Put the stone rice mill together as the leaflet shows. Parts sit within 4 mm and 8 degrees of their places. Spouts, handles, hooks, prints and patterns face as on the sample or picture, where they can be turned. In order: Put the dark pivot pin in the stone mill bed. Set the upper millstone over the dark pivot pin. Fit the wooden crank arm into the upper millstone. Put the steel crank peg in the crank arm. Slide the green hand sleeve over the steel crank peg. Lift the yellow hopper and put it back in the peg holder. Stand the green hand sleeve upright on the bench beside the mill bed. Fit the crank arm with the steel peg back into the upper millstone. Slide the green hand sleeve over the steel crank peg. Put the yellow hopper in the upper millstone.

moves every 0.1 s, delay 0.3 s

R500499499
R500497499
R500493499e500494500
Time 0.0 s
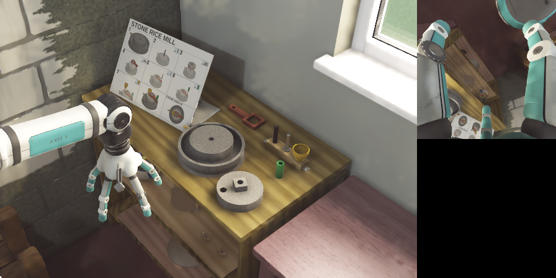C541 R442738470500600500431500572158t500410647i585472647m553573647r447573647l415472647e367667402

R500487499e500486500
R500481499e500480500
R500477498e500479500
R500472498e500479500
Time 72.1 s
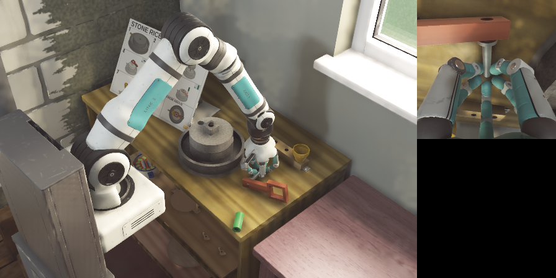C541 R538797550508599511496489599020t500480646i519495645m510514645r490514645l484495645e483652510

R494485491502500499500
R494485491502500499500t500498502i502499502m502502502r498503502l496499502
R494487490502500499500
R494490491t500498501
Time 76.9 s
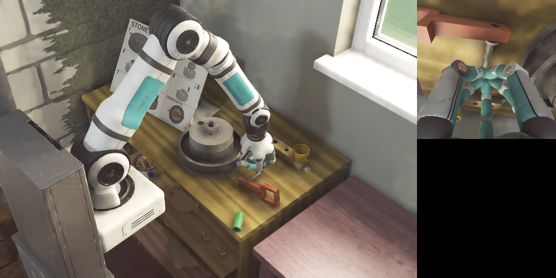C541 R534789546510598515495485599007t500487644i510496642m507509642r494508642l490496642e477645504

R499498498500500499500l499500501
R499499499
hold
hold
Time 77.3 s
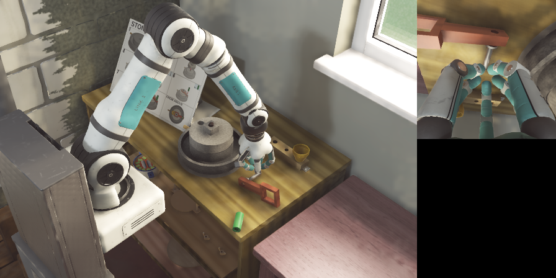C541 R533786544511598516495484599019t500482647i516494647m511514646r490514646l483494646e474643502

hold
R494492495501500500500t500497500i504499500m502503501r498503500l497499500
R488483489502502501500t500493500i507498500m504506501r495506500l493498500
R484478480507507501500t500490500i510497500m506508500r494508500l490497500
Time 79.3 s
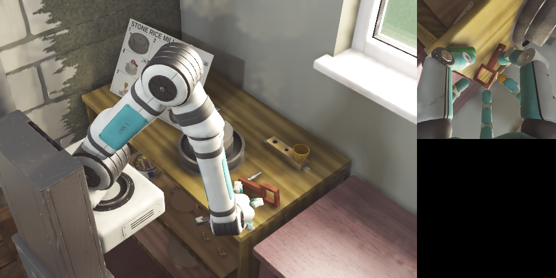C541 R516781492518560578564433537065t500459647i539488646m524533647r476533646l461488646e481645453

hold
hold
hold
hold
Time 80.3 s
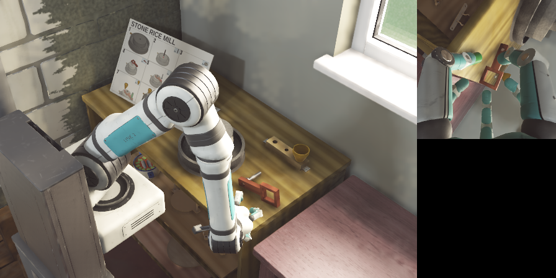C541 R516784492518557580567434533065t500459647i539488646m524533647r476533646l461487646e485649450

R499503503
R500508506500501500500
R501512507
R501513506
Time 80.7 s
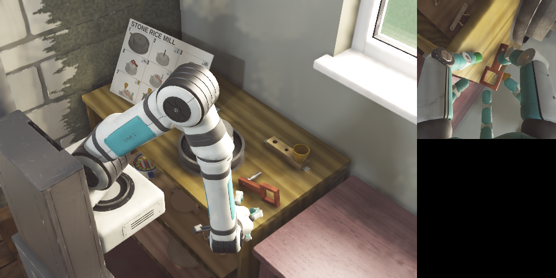C541 R516785492518557580567434533065t500459647i539488646m524533647r476533646l461487646e485650451

R500511504
R499508502
R499504501
R500501500
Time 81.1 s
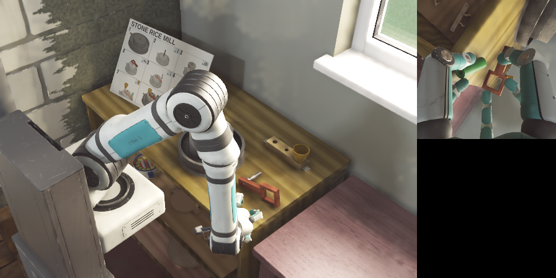C541 R516790495518557580568434532065t500459647i539488646m524533647r476533646l461487646e489653451

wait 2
R499500500t500502500i499500500m499499500r500499500l501500500
R498501501t500506500i495501500m497496500r502496500l505501500
Rt500509500i492503500m495493500r504494500l508503500
R499500500t500505500i491503500m494492500r506492500l510503500
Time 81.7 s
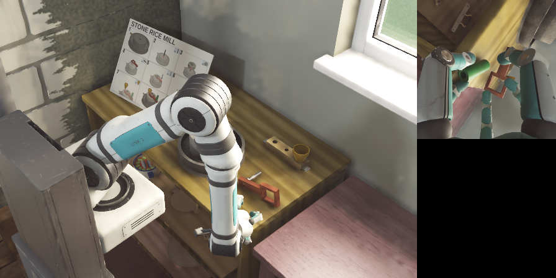C541 R517792495518557580567434532065t500459647i539488646m524533647r476533646l461487646e491655450

Rt500505500i495502500m497496500r503497500l505502500
Rt500504500i496501500m497497500r503497500l504501500
Rt500503499i497501499m498497499r502498499l504501499
Rt500507497i490503496m494491496r506492497l511503496
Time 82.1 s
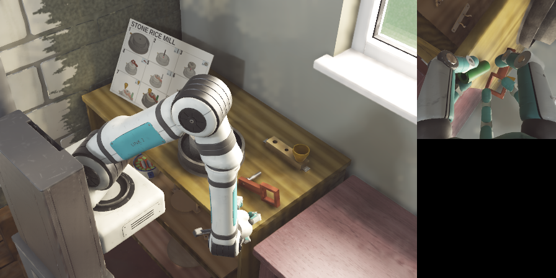C541 R516792495518557580567434532049t500467647i531490647m519526647r480527646l469490647e491656450

Rt500511495i485505493m491487493r509487494l517505493
Rt500511495i486505493m491488493r509488493l516503492
R499500500t500511495i489503495m493491495r506490495l515501493
R499499501t500510496i494502498m496495498l513497495
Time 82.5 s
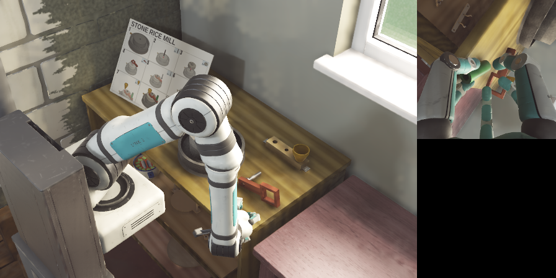C541 R516792495518557580568434532041t500470646i527491645m516522645r483524645l472492646e491656450

R499497503r501498500
R496493510
R493490517t500508497i501500501m500500501r500500501l508493498
R492488523t500507498i503499502m502502502r499502502l506493499
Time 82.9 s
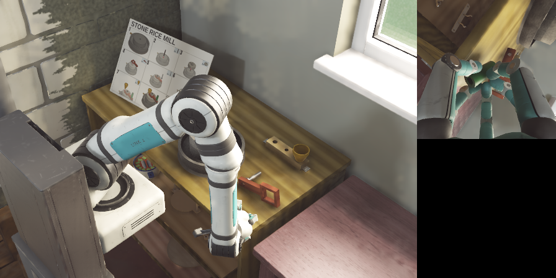C541 R516792495518557580568434532017t500475644i512496639m507510639r492511639l481502641e491655451

R492488524t500505498i505499503m503503502r497504502l504492500
R495492515t500503499i506498503m504505503r496505503l502492501
Rt500502499i507498503m504506503r495506503l500491502
Rt500501500i507498503m504506503r496506503l499491502
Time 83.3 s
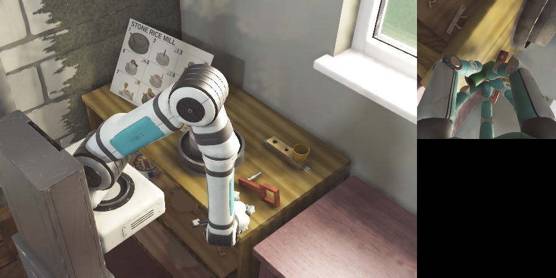C541 R514788503518557580568434532019t500475645i513496640m508511641r492512641l480502642e489650458

Rt500501499i506498502m504505502r496505502l499493501
R499499500500500501500t500502499i503499501m502502501r498502501l502495500
R498497502498502506500t500504499i499500500m500499500r500499500l505497499
R497495504496504511500t500507498i494502498m497496498r503495498l509498497
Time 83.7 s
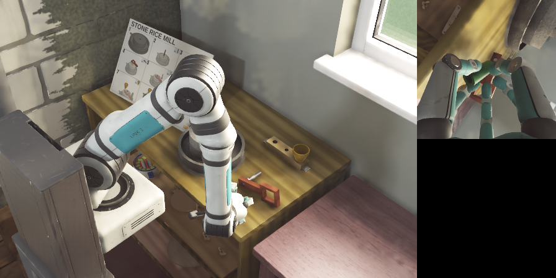C541 R513787506518557580568434532030t500473646i520494643m512516643r487518644l476498645e488650459

R496493506494507518500t500510496i490503496m494492496r506492496l514500494
R495491507491509523500t500507496i494502497m496495497r504495497l511499495
R495490508490510524500t500504498i501500500m500501500r500501500l506496498
R495491508490511524500t500502499i506498502m503505502r497505502l502493500
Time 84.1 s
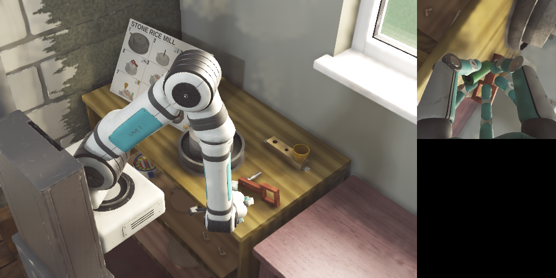C541 R512786507514562577577444531029t500474646i519494644m512516643r487517644l475497645e484645464

R495492508489512523500t500501500i507498503m504506503r496506503l500492501
R495493509488513522500
R495494510488513521500t500504498i500500501m500500501r500500501l505496499
R495496510488513521500t500506498i497501499m498497499r502497499l508497498
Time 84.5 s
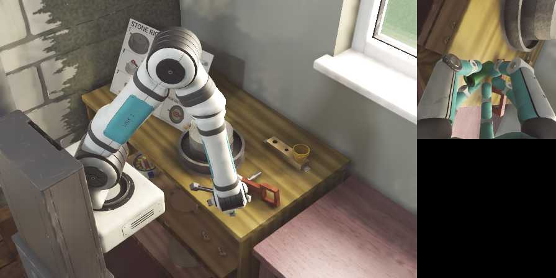C541 R510782510500576565595480523028t500474646i518494643m511516643r488517643l477499644e475638472

R495497510487513520500t500507497i495501498m497496498r503496498l509498497
R495497510486514520500t500506498i497501499m498498499l508497498
R495498511485515519500t500504498i500500501m501500500r500500501l506496499
R495500512483515519500t500502499i503499502m502503502r498503502l503495500
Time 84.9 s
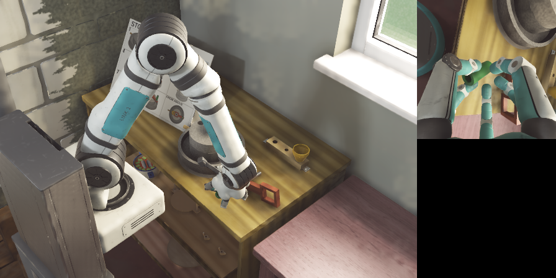C541 R507781514486584552599514505029t500473646i519494644m512516644r487517644l476497645e471636479

R495500512482516519500i505499501m503504502r497504502l502495500
R495501512480517519500t500501499i505499501m503504502r497504501l501495500
R494503513479517518500t500501500i504499501r498503501l501495500
R494505513477518518500t500503499i500500501m500501500r500501500l504496499
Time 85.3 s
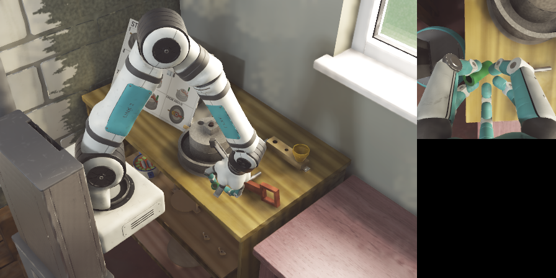C541 R505780519470589535589539478029t500473646i519494644m512516644r488517644l476498645e473638485

R495509511476518517500t500506498i495501498m497496498r503496498l509498497
R497513509476517515500t500508497i493502497m496494497r504494497l511499496
R497516505481513511500m497495498r503495498l509499497
R498518502490506505500t500505498i499500500m499499500r500499500l507497498
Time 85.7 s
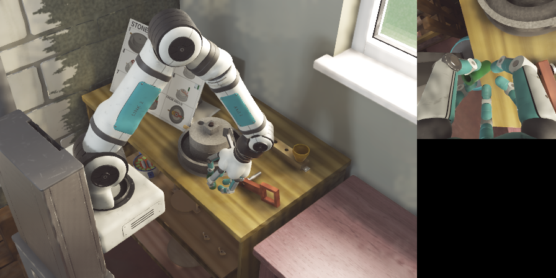C541 R502782524452586516566548442034t500472646i523493645m514519645r486520645l474496646e481645495

R499514500497502501500t500503498i503499501m502502501r498502501l504495499
R500506499t500502499i505498502m503504502r497504502l502494500
Rt500501500m503504502r497504502
Ri503499502l502495501
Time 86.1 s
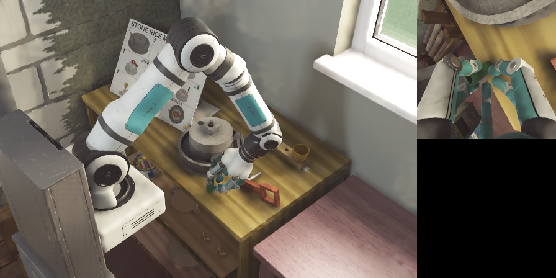C541 R501789526442581504550540423026t500474646i517494643m510514643r489516643l476499645e488653501

Rt500503499i501500500m500501500r500501500l504496499
R499501499501500499500l504497499
R499504498504500498500t500503499i501500500m501501500r499501500l503497499
R499504498505500498500t500502499
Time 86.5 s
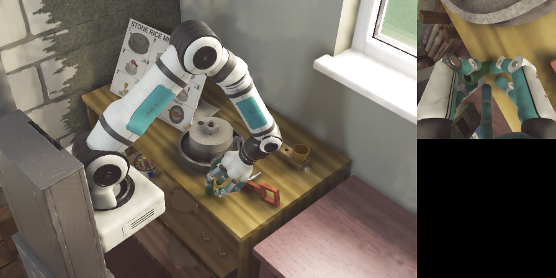C541 R501790526442582505550540423033t500472647i522493645m513518645r486519645l475496646e488653501

R500503499t500503499i500500501r500500501l504497500
R500502499t500504499i499500500m499499500r501499500l505497499
Rt500505498i497501499m498497499r502497499l507498498
Rt500504498i498501499m499498499r501498499l506498498
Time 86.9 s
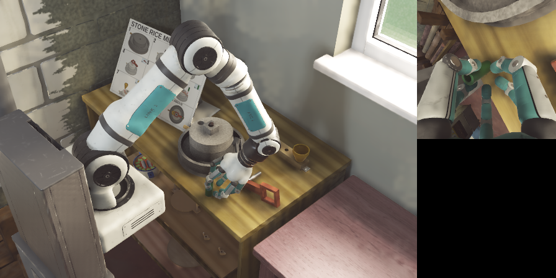C541 R501792526444583508551542425034t500472647i522493645m514519645r485520645l474496646e488653500

Rt500503499i501500500m500501500r500501500l504497499
Rt500502499m501502501r499502501l503496499
Ri503499501r498503501
Rt500502499m501502501l503496500
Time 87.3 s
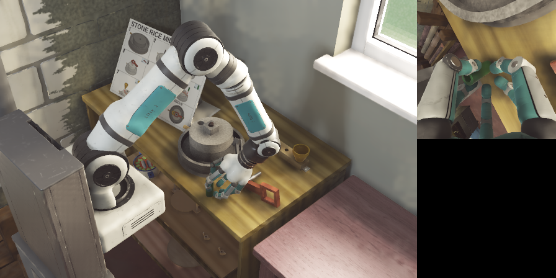C541 R501792526444583509551542425031t500473646i521493644m513517644r487518644l475496646e488653500

R499500499i501500500m501500500r499500500l504497499
Rt500504498i498501499m499498499r501498499l506498498
Rt500505498i496501498m498497498r502497498l508499497
Rt500506498i495501498m497496498r503496498l508499497
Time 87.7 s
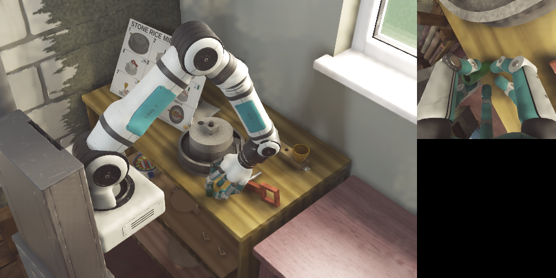C541 R501793526444583509551542425035t500472646i523493645m514519645r485521645l474495646e488653500

Rt500507498i495501498m497496498r503496498l509499497
Rt500506498i497501499m498498499l508499497
R499501499t500493502i511497504m507509504r494509504l495495502
Rt500468503i536488506m522531506r479530506l471487504
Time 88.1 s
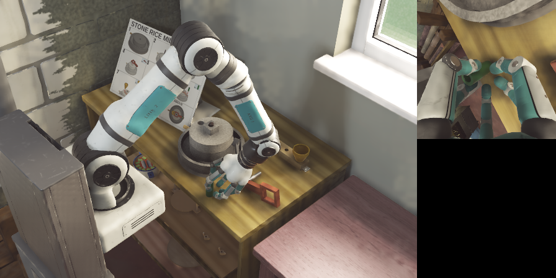C541 R501793526444583509551542425031t500473646i520494644m512517644r486518644l475497645e488653500

Rt500456501i551483503m532544503r469542503l454482502
R500499499t500460498i543486499m527537499r474536499l460484499
R500498499m524533497
R500496499i511497498m525535496
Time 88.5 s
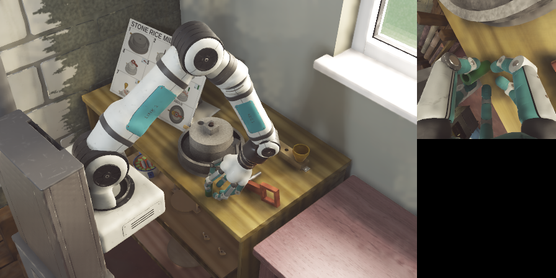C541 R501793526444583509551542425066t500455649i538488649m522531648r476533649l461490649e489653500

R501490499m527536494l496498499
R501485499m526536492r499501500
R500480499m523530491
R500475499501498500500m515520492
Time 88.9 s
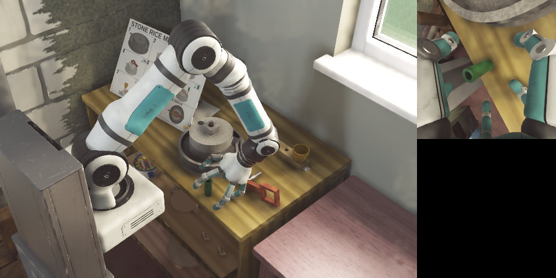C541 R501790526445583509551542425123t500425646i572477646m534547647r456561646l429477647e486651499

R503467499504490497500m496495502
R507464500507481494500m488484507
R515471501509472493500m487483507
R523482501510466493500m492489504
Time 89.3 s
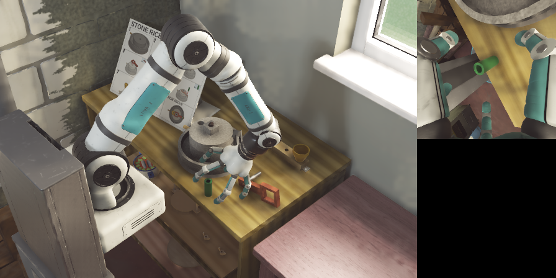C541 R501781525445583508554542427152t500424646i572477647m559581639r455562646l428477646e480644496

R529492501510464493500
R530497501509464494500
R530499501508464495500
R530500501507463496500
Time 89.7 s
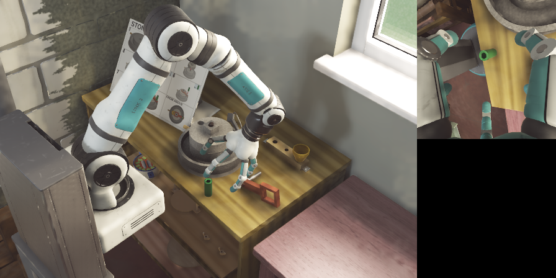C541 R510770526454589498583542464137t500424646i572477647m546563646r455562646l428477646e475642497

R531501501505463497500
R531501501504463498500
R530501501503462500500
R530501501502462501500
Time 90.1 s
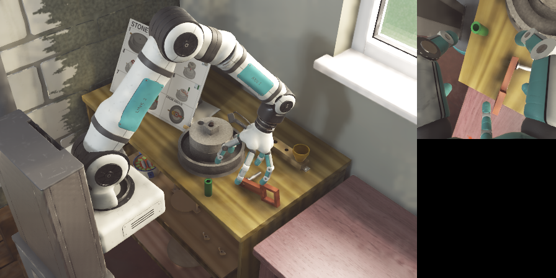C541 R522770526463592487592538513136t500424646i572477647m545562647r455562646l428477646e478644499

R530501501501462502500
R530502501500463503500
R528510501499464504500
R524518501498468504500
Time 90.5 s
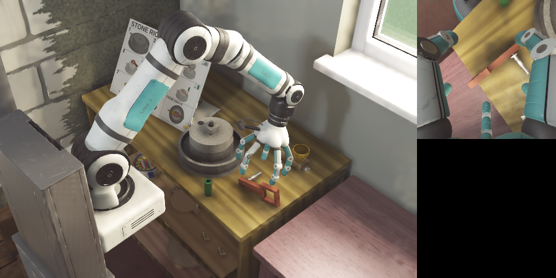C541 R538771526476593472565537567136t500424646i572477647m545562647r455562646l428477646e483650505

R515522500499479503500
R506521500499491501500
R501512499500497500500
hold
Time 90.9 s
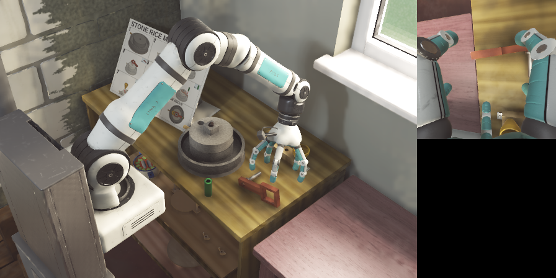C541 R550777527487591461522541589136t500424646i572477647m545562647r455562646l428477646e489658510

hold
hold
R499500499
R499503500
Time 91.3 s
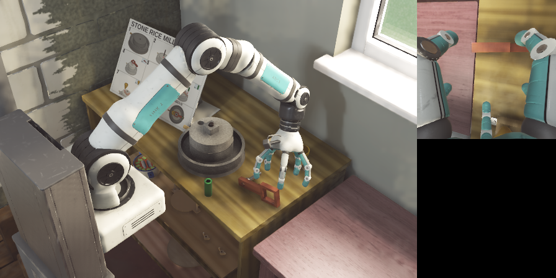C541 R551781527489591461517541590136t500424646i572477647m545562647r455562646l428477646e490660510

R499507501500499501500
R500512501501499502500
R500515500
R500514499
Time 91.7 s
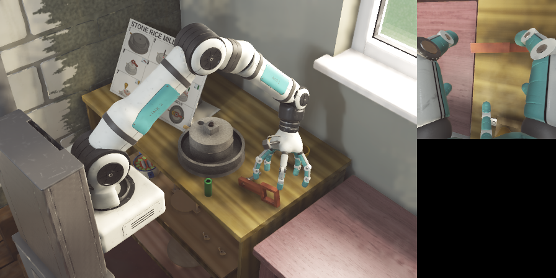C541 R550783527488591460516541590136t500424646i572477647m545562647r455562646l428477646e490661511

R500510499
R500506499
hold
hold
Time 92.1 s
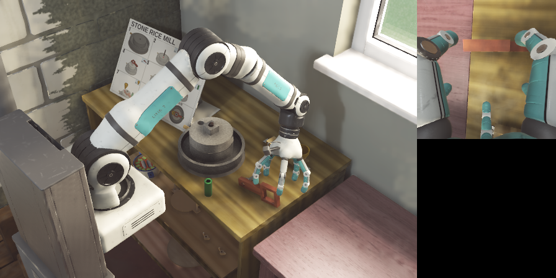C541 R550789527487591461515541590136t500424646i572477647m545562647r455562646l428477646e492664512

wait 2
Rt500501500i498500500m499499500r501498500l502500500
R498499499t500504500i495501500m497496500r503496500l506501500
R498499498t500508500i492503500m495493500r505493500l509503500
R498499498t500510500i490503500m494491500r506491500l510503500
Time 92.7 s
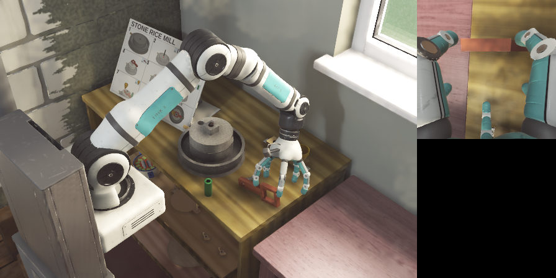C541 R551790527487591461516540590136t500424646i572477647m545562647r455561646l428477646e493665512

R499500498t500509500i489504500m493491500r507491500l511504500
Rt500506500i495502500m494491500r503496500l505502500
Rt500492500i499500500m497496500r503496500l505502500
Rt500495500i498500500r501498500l502501500
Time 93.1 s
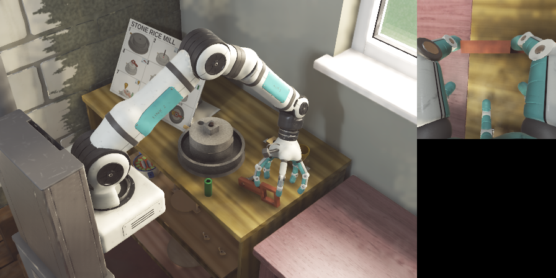C541 R550790527487591461516540590114t500434646i562480646m538553647r462552646l439480646e493664512

Rt500502501i490502500m496494500r506492500l509503500
Rt500515500i480506498m490486498r511485498l518506498
Rt500518499i477507497m487482497r514482497l522507497
Rl516505497
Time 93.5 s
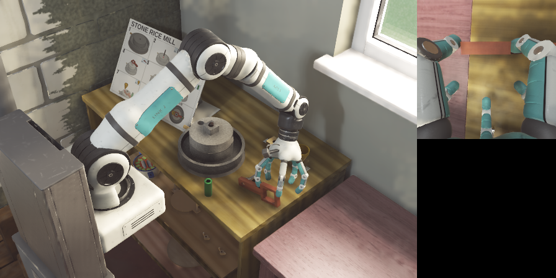C541 R550790527487591461516540590109t500431647i559481646m535548647r465548646l444482646e493664512

Rt500514499i479500498r506492499
R500501499500500499500t500509500i483495499m500501501r500500501l499500501
R499501499t500505500i488493500m504506502r495506502l493498502
R498500498502500497500t500503500i490493500m505508502r494508502l491497502
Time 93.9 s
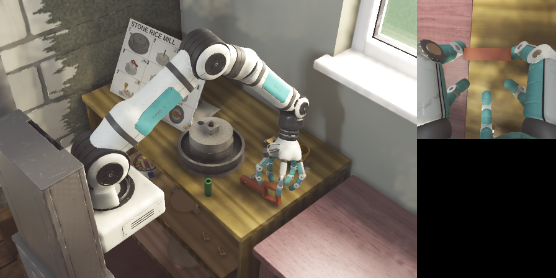C541 R550789526487591461515540590075t500439646i555489646m522531644r478531644l465489643e493664512

R497499497504500494500t500503500i492493500m505507501r495507501l492497501
R496497495506500492500t500503500i493494501m504505501r496505501l494498501
R495497494508500491500t500503500i494495501
R494497493509500491500t500503500m502502501r498503501l497499501
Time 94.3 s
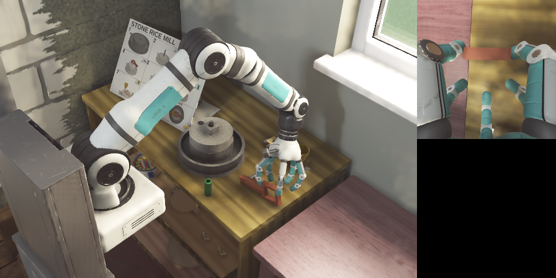C541 R550789526490593464516537591087t500437647i555488646m527537646r473537646l457486645e491662511

R494497493509500490500i495495500m502502500r499502500
R494498493510500489500t500503500r499502500l498499500
R493498492510500489500
R493499491510500489500i495496501
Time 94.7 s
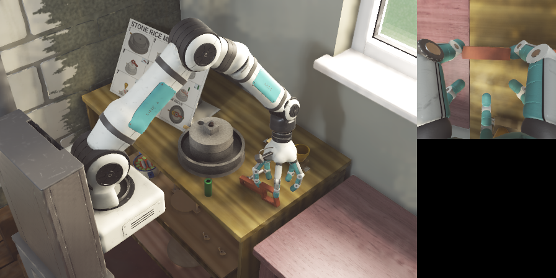C541 R548787525502597476520523595093t500436647i555487646m530541647r470541647l453485647e485653505

R494500492510500490500t500503500m500501500
R494502492508501492500l499500500
R495504492505502495500i496496501
R495506492504502497500
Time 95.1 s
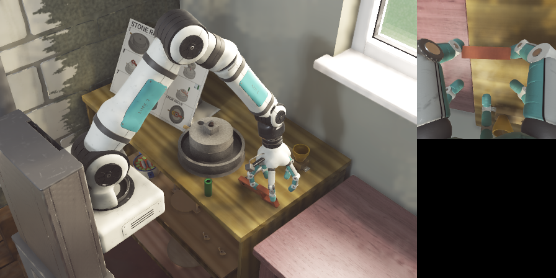C541 R545786522515598490522506597095t500436646i555486645m531542646r470542647l452484646e479645499

R496506493503502497500i495497501
R496504493503502497500
R496503494503502498500t500504500
R497503495i493497500m500499500l501500500
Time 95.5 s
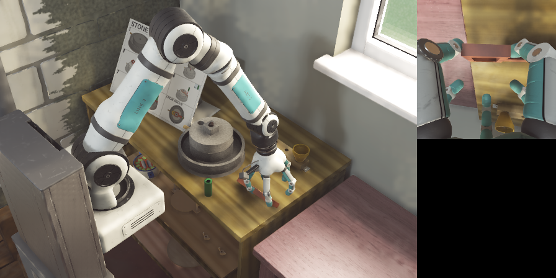C541 R543788520519598496525499597096t500436646i556485646m530542646r470542647l451484646e478643497

R497503496501501500500
R498501497
Ri494497500m500501500
Rl499500500
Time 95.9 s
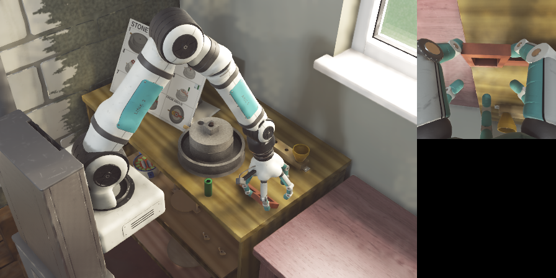C541 R542789518520598499527496596095t500436646i556485646m530542646r470542647l452484646e478643496

Rt500503500
Ri495497500
R499501498501500500500
R498503497
R498505496501501501500
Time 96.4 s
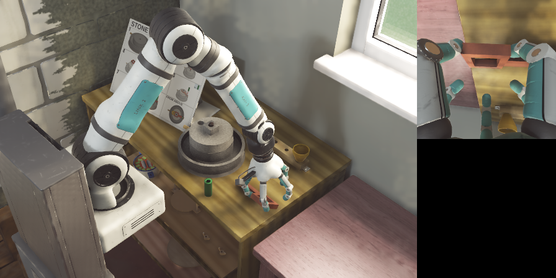C541 R542789518520598499527495596096t500436646i556486646m530542646r470542647l451484646e478643496

R498506496502501502500
R498507495502501502500r499501500
R498507496502501501500
R498507497502501501500
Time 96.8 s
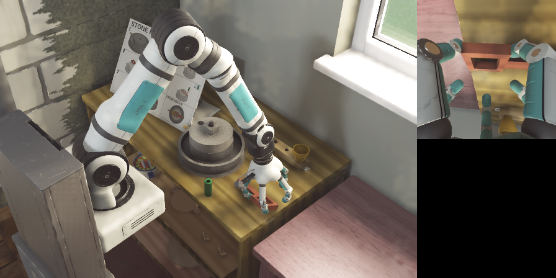C541 R541791517519598501528494596096t500436646i556486646m530542646r470542647l451484646e479644495

R498507497502501502500i494497500
R498505497502500502500t500504500m500499500r501499500l501500500
R499504498i493497500
R499503499501500501500
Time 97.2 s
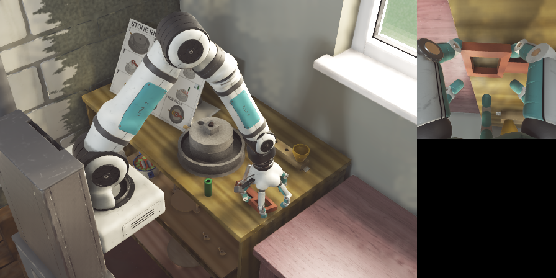C541 R540795515516599504530492595097t500436646i556486646m530542646r469543647l451484646e482645494

R499503499i494497500
hold
hold
Ri496496500r499500500
